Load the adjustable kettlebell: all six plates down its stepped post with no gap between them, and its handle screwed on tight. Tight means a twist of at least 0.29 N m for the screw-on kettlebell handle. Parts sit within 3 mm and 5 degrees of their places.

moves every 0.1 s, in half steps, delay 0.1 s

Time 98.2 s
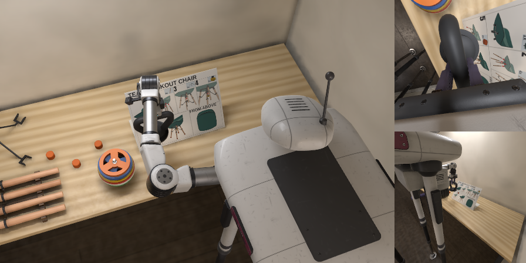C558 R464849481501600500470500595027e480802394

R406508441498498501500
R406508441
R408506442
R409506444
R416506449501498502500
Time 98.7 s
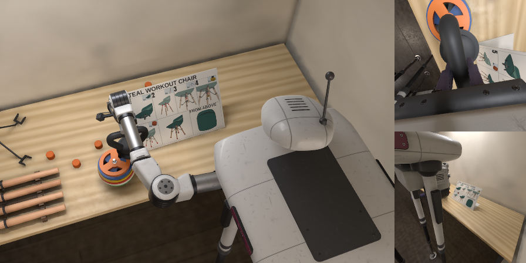C558 R439852465501600499469501595027e482806387

R432504458
R451500471
R473498484
R490496495498500501500
hold
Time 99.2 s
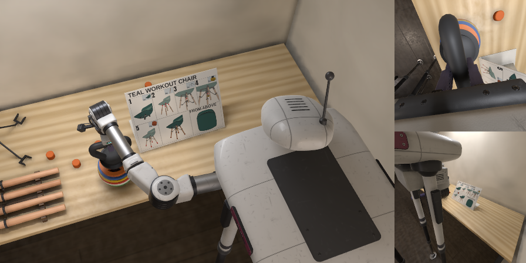C558 R425854456501600500468500595027e481808386

hold
hold
hold
R500508503
R500518506
R501520504
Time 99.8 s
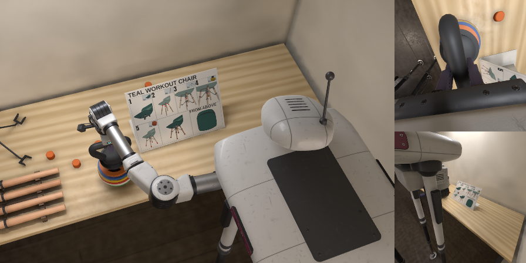C558 R425856456500600499468501595027e481808387

R501514502
R500510497
R499510498
R500510497503500500500
R500510497504500499500
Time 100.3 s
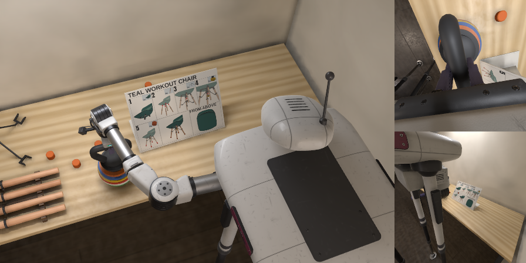C558 R425861457500600500468500595027e481810387

R500510497504500499500
R500510497
hold
R500502500
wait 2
R500502500500522500500
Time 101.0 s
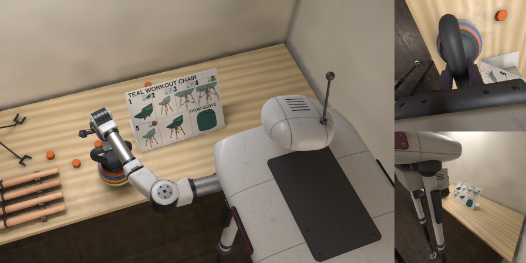C558 R425863456501600502468498595027e481812385

R500502500500546500500
R500502500500568500500
R500502500500584500500
R501502502498596501500
R503502500498604501500e497508505
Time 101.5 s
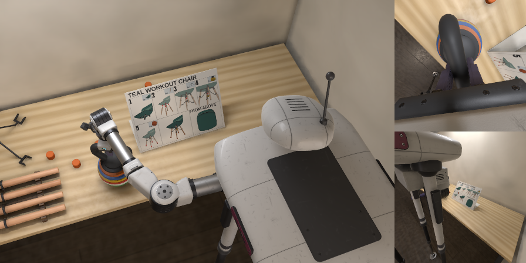C558 R425863456502600502516498599027e481813385

R502502499498608501500
R502500499498608501500
R502500499497608503500
R502500499497608503500
R502500499497608503500
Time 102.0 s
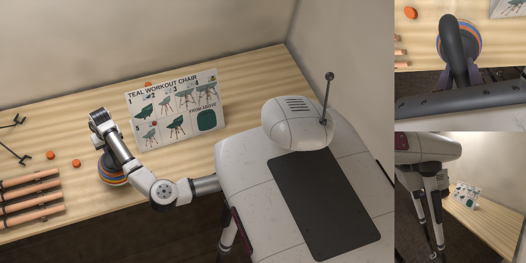C558 R425863456503600501592497539027e481814386

R502500499497604503500
R502500499498584504500
R502500499498560504500
R503500500500534503500
R503500500498514501500
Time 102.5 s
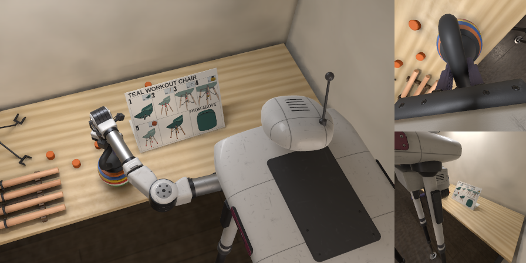C558 R425863456502600499590498457027e481814387

R503500500498504501500
hold
hold
R503504500498500501516
hold
hold
